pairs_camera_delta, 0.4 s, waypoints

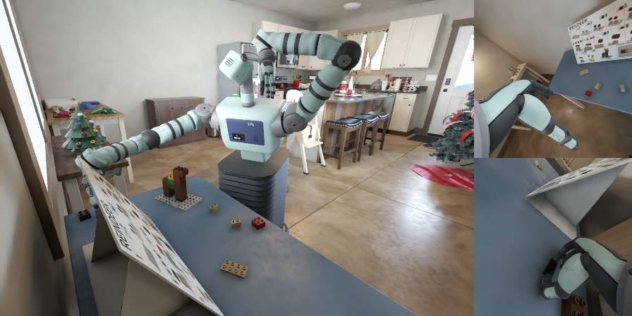R -452 205 760, -1 94 35, 44 31 -84, 16, tips 14 19 91, 14 58 91, 5 37 56. L 102 -227 791, 0 94 34, -16 -34 93, 81, tips 13 10 103, 18 -89 104, 3 -90 105. Base. Camera 1194, 0 -94 -34

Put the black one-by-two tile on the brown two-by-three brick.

R: position x=+46 y=-53 z=+0 rotation rx=-0.2 ry=+9.0 rz=+3.8 grip=-15 thumb thumb_x=+1 thumb_y=+14 thumb_z=-5 index index_x=+2 index_y=-14 index_z=-6 middle middle_x=+0 middle_y=+0 middle_z=-3 | L: position x=-1 y=+0 z=+0 | base forward=+0 left=+0 turn_left=+0.0
